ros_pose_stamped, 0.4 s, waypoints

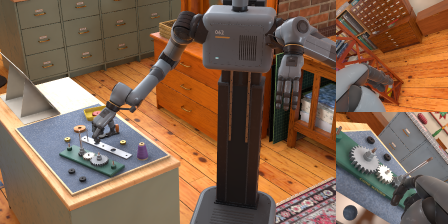R 336 -541 59, -4 -14 -99, 85 -52 3, 28, tips 17 16 108, 27 78 109, 6 44 75, -13 40 67. L 562 217 438, 0 1 -100, -100 1 0, 96, tips 17 13 122, 29 -106 123, 6 -107 125, -18 -107 121. Base. Camera 1977 252 1094, -85 -26 -45, -27 96 -3
right_pose: {position: {x: 0.3362, y: -0.5415, z: 0.0589}, orientation: {x: 0.871, y: 0.485, z: -0.053, w: 0.048}}
right_gripper: {position: 0.0285}
right_thumb: {thumb_x: 0.0174, thumb_y: 0.0157, thumb_z: 0.1078}
right_index: {index_x: 0.0268, index_y: 0.0777, index_z: 0.1092}
right_middle: {middle_x: 0.0056, middle_y: 0.0438, middle_z: 0.0747}
right_ring: {ring_x: -0.0131, ring_y: 0.0403, ring_z: 0.0666}
left_pose: {position: {x: 0.5621, y: 0.2167, z: 0.4381}, orientation: {x: -0.704, y: 0.710, z: 0.004, w: 0.002}}
left_gripper: {position: 0.0960}
left_thumb: {thumb_x: 0.0169, thumb_y: 0.0127, thumb_z: 0.1219}
left_index: {index_x: 0.0291, index_y: -0.1060, index_z: 0.1235}
left_middle: {middle_x: 0.0056, middle_y: -0.1069, middle_z: 0.1246}
left_ring: {ring_x: -0.0180, ring_y: -0.1070, ring_z: 0.1210}
base: {forward: 0.0000, left: 0.0000, turn_left: 0.000}

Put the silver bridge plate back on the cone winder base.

right_pose: {position: {x: 0.3363, y: -0.5410, z: 0.0359}, orientation: {x: 0.872, y: 0.485, z: -0.052, w: 0.049}}
right_gripper: {position: 0.0292}
right_thumb: {thumb_x: 0.0175, thumb_y: 0.0150, thumb_z: 0.1075}
right_index: {index_x: 0.0273, index_y: 0.0781, index_z: 0.1089}
right_ring: {ring_x: -0.0132, ring_y: 0.0404, ring_z: 0.0668}
left_pose: {position: {x: 0.5621, y: 0.2166, z: 0.4381}, orientation: {x: -0.704, y: 0.710, z: 0.004, w: 0.002}}
